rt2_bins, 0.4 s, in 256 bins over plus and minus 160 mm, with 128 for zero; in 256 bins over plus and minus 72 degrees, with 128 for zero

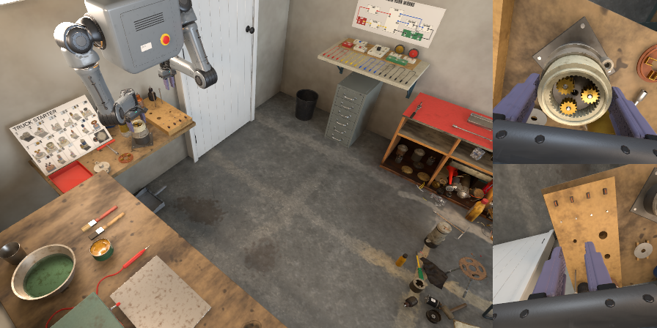R 250 -265 277, 0 0 -100, 6 100 0, 28. L 269 1 125, 0 0 -100, -18 98 -1, 90. Base. Camera -1149 679 1266, 45 -54 -72, -76 -65 1

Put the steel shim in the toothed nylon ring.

0 128 128 128 128 128 128 178 128 128 135 128 128 128 0 128 128 128
